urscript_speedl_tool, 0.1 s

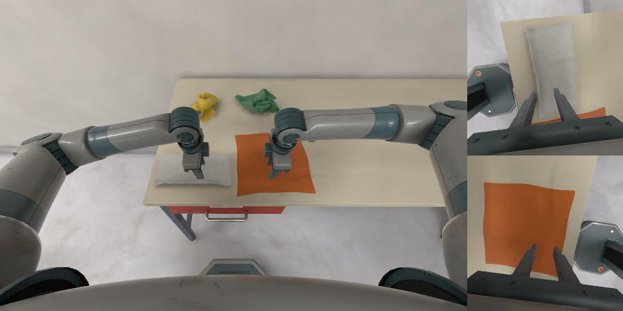R 138 606 360, 0 99 11, 0 11 -99, 43. L -120 606 361, 0 99 10, 0 -10 99, 46. Base. Head 0 55. Camera 1489, 0 82 57, 100 0 0

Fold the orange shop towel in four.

speedl(in_tool([0.169, -0.074, -0.008, -0.13, -0.02, -0.03]), a=5) # right
rq_move(158) # right
speedl(in_tool([-0.163, 0.070, -0.007, 0.05, 0.02, -0.03]), a=5) # left
rq_move(157) # left
set_base([0.000, 0.000, 0.00])
set_head([0.00, 0.00])
